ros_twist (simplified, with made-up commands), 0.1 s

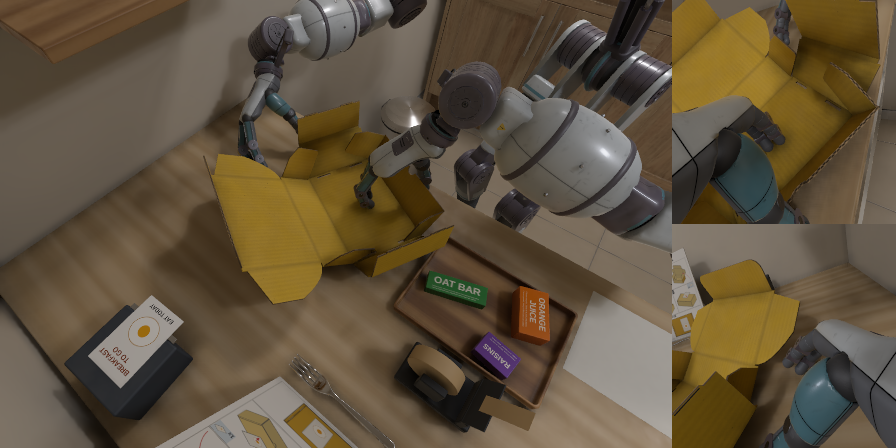R 717 -184 819, -15 76 -64, 99 14 -7, 104, tips 21 -5 153, 30 120 155, 6 120 154. L 561 35 813, -16 7 -98, -91 37 18, 98, tips 21 1 153, 30 -117 155, 6 -118 154. Base. Camera 901 369 1381, -28 -48 -84, -86 50 0

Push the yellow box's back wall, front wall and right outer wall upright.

right_twist: {linear: {x: 0.000, y: 0.000, z: 0.000}, angular: {x: 0.00, y: 0.00, z: 0.00}}
right_gripper: {position: 0.104}
right_thumb: {thumb_x: 0.000, thumb_y: 0.000, thumb_z: 0.000}
right_index: {index_x: 0.000, index_y: 0.000, index_z: 0.000}
right_middle: {middle_x: 0.000, middle_y: 0.000, middle_z: 0.000}
left_twist: {linear: {x: 0.000, y: 0.000, z: 0.000}, angular: {x: 0.00, y: 0.00, z: 0.00}}
left_gripper: {position: 0.090}
left_thumb: {thumb_x: -0.018, thumb_y: 0.018, thumb_z: 0.010}
left_index: {index_x: 0.000, index_y: 0.000, index_z: 0.000}
left_middle: {middle_x: 0.000, middle_y: 0.000, middle_z: 0.000}
cmd_vel: {linear: {x: 0.000, y: 0.000}, angular: {z: 0.00}}
